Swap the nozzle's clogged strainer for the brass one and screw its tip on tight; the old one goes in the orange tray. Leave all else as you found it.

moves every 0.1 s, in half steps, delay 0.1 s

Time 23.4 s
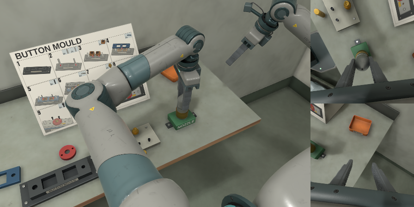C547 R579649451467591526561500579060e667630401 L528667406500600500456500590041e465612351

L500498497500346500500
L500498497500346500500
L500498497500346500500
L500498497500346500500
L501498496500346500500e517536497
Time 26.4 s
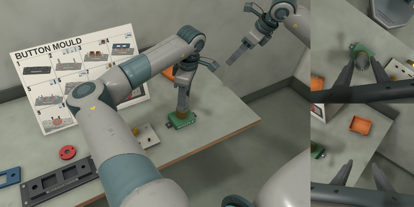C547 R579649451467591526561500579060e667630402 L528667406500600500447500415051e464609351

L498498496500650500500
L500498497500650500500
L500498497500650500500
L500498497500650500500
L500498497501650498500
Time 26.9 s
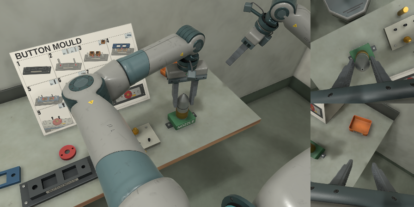C547 R579649451467591526561500579060e667630402 L528667406500600500400500491051e463605351

L500498497501650498500
L500498497500650500500
L500498497500650500500
L500498497500650500500
L500498497500650500500
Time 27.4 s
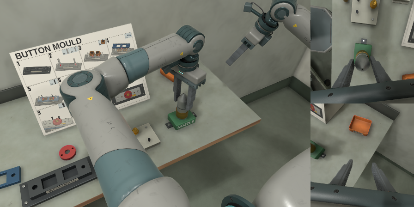C547 R579649451467591526561500579060e667630402 L528667406500600500440500580051e463602351

L500498497500650500500
L500496497500650500500
L500496497500650500500
L500498497500650500500
L500498497500650500500
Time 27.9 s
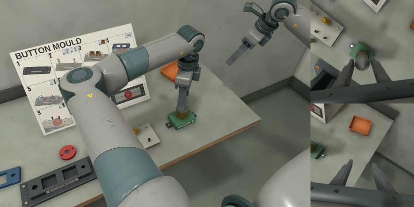C547 R579649451467591526561500579060e667630402 L528667406500600500537500593051e463600351

L500498497500650500500
L498498499500650500500
L498498499500652500500
L498498499500650500500
L500498497500650500500
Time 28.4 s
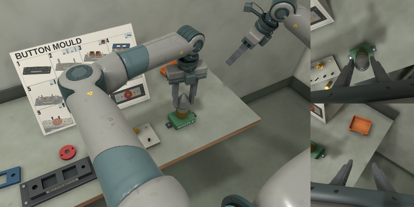C547 R579649451467591526561500579060e667630402 L528667406500600500599500516051e463598352

L500498497500642500500
L500498497500606500500
hold
hold
L500498497500508500460
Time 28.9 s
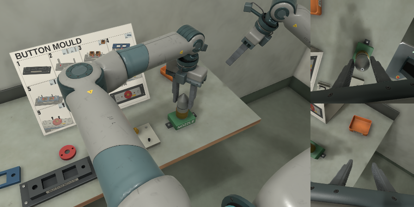C547 R579649451467591526561500579060e667630402 L528667407500600500583500444051e463597352

L500498497500502500460
L500498497500500500460
hold
hold
hold
L498498496500500500490
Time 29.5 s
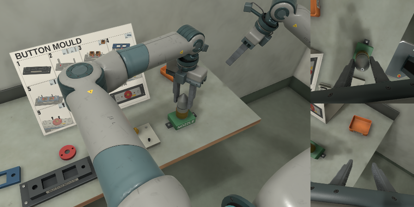C547 R579649451467591526561500579060e667630402 L528667407500600500582500443040e463597352

L498498496500500500490
L498498496500494500490
L498498496500454500500
L500498497500408500500
L500498497500372500500
L500498497500356500500
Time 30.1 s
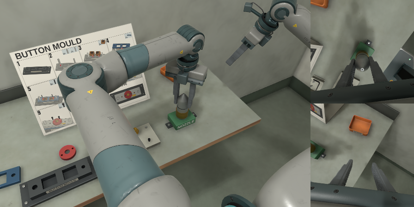C547 R579649451467591526561500579060e667630402 L528667407500600500595500468041e463597352

L501498496500350500500
L501498496500348500500
L501498496500346500500
L501498496500346500500
L501498496500346500500
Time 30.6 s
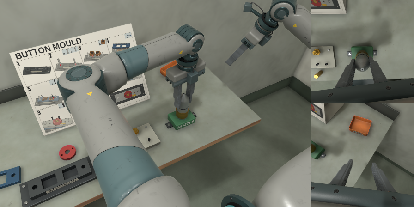C547 R579649451467591526561500579060e667630402 L528667407500600500577500564041e462598351

L501498496500346500500
L501498496500346500500
L501498496500346500500
L501498496500346500500
L500498497500346500500
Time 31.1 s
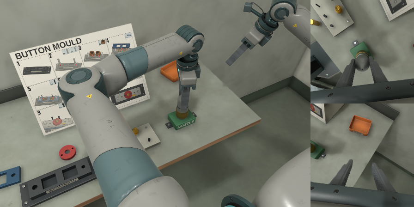C547 R579649451467591526561500579060e667630402 L528667406500600500483500599041e462600351

L501498498500346500500
L501498498500346500500
L501498498500346500500
L501498498500346500500
L500498497500346500500
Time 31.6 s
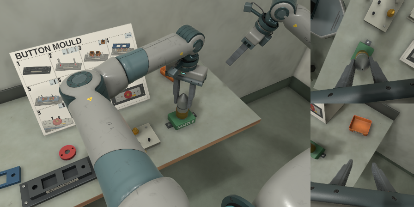C547 R579649451467591526561500579060e667630402 L528667406500600500406500534041e463602351

L500498497500346500500
L500498497500346500500
L500498497500346500500
L500498497500346500500
L500498497501346498500
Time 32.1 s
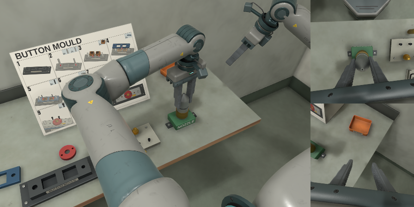C547 R579649451467591526561500579060e667630402 L528666406500600500430500428041e463606351

L500498497501346498500
L500498497501352498500
L500498497501382498500
L500498497501418498500
L500500497500444500500
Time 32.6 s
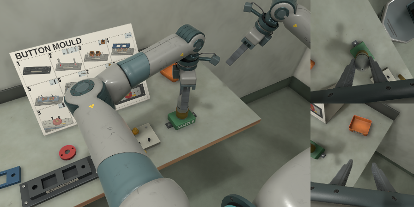C547 R579649451467591526561500579060e667630402 L528666406500600500513500401041e464609351

L500500497500458500500
L500500497500462500500
L500500497500464500500
L500498497500466500500e506518499
L504498498503468500500e523572494
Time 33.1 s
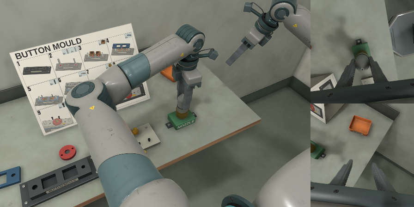C547 R579649451467591526561500579060e667630402 L528666406500600500537500407041e464610351

L500498497500470500500e543612491
L498500496500478500500
hold
hold
hold
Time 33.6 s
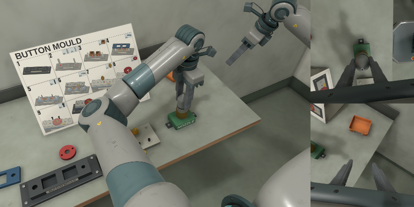C547 R579649451467591526561500579060e667630402 L528666407500600500551500414041e469624350

hold
L500500497500500500510
L500500497500500500509
L500498497
hold
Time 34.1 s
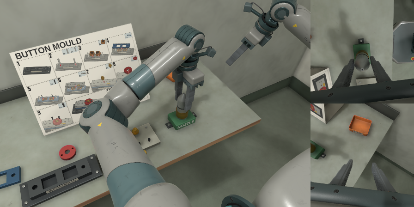C547 R579649451467591526561500579060e667630402 L528667406500600500551500414050e470625350

L500496497501504498500
L500498497501538498500e483466503
L500498497500584500500e465414508
L500498497500622500500e466400510
L497496498500640500500
L498498496501648498500
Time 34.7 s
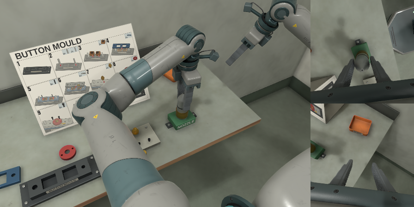C547 R579649451467591526561500579060e667631402 L528667406500600500510500400050e465612351

L498498496501652498500
L498498496501654498500
L500498497500654500500
L500498497500654500500
L498498499500654500500
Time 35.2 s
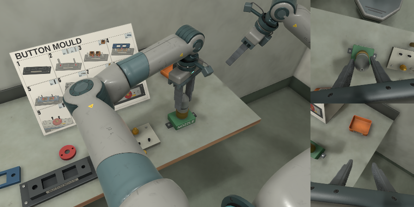C547 R579649451467591526561500579060e667631402 L528667406500600500426500433050e463608351

L498496499500654500500
L500498497500652500500
L500498497500652500500
L500498497501654498500
L500498497501654498500
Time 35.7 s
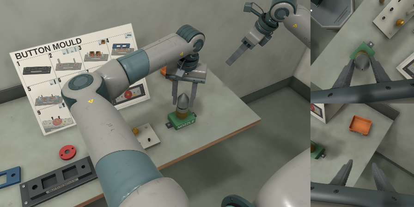C547 R579649451467591526561500579060e667631402 L528667406500600500405500530050e463604351

L500498497500654500500
L500498497500654500500
L500498497500654500500
L500498497500654500500
L500498497500654500500
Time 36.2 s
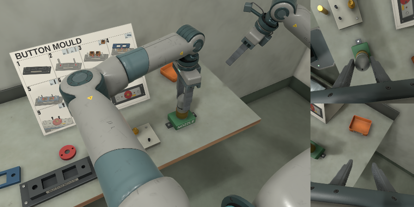C547 R579649451467591526561500579060e667631402 L528667406500600500478500598050e463601351

L500496497500652500500
L500498497500652500500
L500498497500654500500
L500498497500654500500
L500498497500654500500
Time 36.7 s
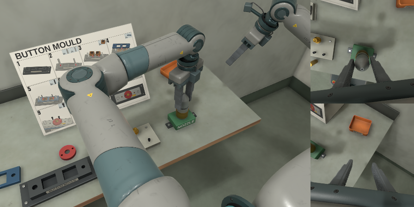C547 R579649451467591526561500579060e667631402 L528667406500600500573500568050e463599352

L500498497500654500500
L500498497500654500500
L498498499500650500500
L500498497500616500500
L500498497500570500500
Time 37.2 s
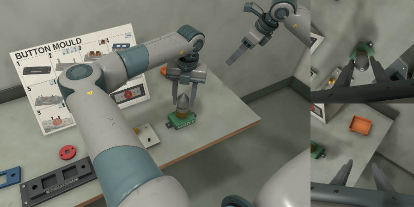C547 R579649451467591526561500579060e667631402 L528667406500600500596500470050e463598352

hold
L500498497500510500460
L498498496500504500460
L500498497500502500460
hold
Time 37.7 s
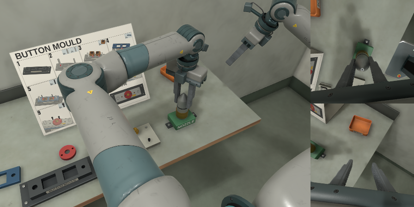C547 R579649451467591526561500579060e667631402 L528667406500600500582500443040e463597352

hold
hold
L500498497500454500500
L500498497500406500500
L500498497500368500500
L500498497500354500500
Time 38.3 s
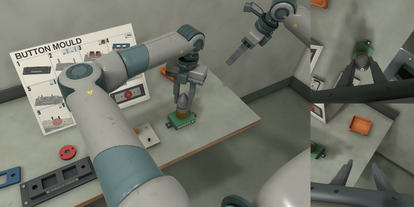C547 R579649451467591526561500579060e667631402 L528667406500600500597500477040e463598352

L500498497500350500500
L500498497500348500500
L500498497500348500500
L501498496500348500500
L501498496500348500500
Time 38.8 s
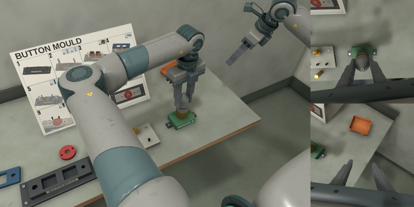C547 R579649451467591526561500579060e667631402 L528666406500600500577500563040e463599352

L501498496500348500500
L501498496500348500500
L500498497500348500500
L500498497500346500500
L500498497500346500500
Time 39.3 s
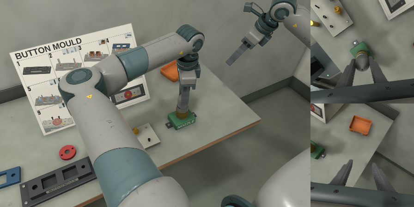C547 R579649451467591526561500579060e667631402 L528666406500600500475500597040e463601351

L500498497500346500500
L500498497500348500500
L500498497500348500500
L500498497500348500500e506524499
L500496497500346500500
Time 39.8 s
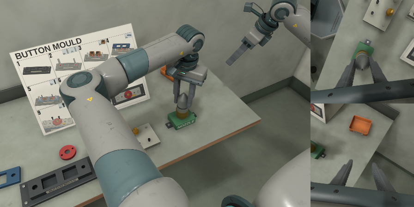C547 R579649451467591526561500579060e667631402 L528666406500600500407500537040e463603351

L500496497500346500500
L500494497500348500500
L500494497500348500500
L500492497500348500500
L500492497500346500500
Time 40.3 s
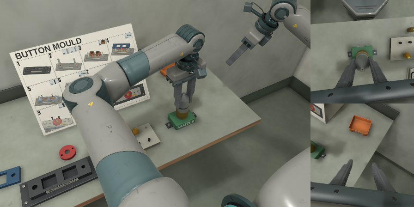C547 R579649451467591526561500579060e667630401 L528666406500600500428500431040e464607351

L500490497500346500500
L500488497500346500500
L500488497500348500500
L500486497500356500500
L500486497500394500500e509520501
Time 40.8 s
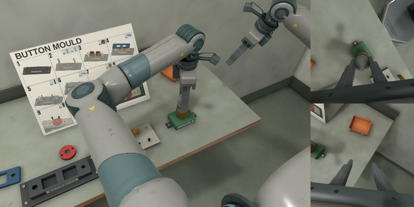C547 R579649451467591526561500579060e667630401 L528666406500600500513500401040e464610351

L500486497500438500500
hold
hold
hold
hold
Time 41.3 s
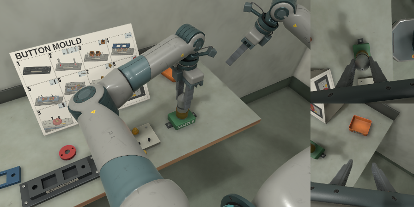C547 R579649451467591526561500579060e667630402 L528666406500600500547500412040e465614351

L500488497501500498510
hold
L499496494500508500500
L498504496499546502500
L498502496499590502500
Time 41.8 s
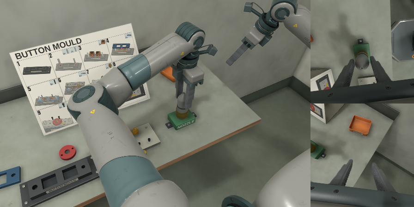C547 R579649451467591526561500579060e667630402 L528664406500600500545500411050e465613351

L500500497500626500500
L501500496500644500500
L498500496500650500500
L498500496500652500500
L500498497500654500500
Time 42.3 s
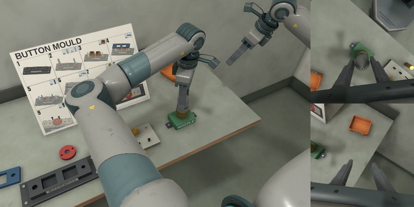C547 R579649451467591526561500579060e667631402 L528665406500600500453500412050e464609351

L500500497500654500500
L498498499501654498500
L500498497500654500500
L500498497500654500500
L500498497500654500500
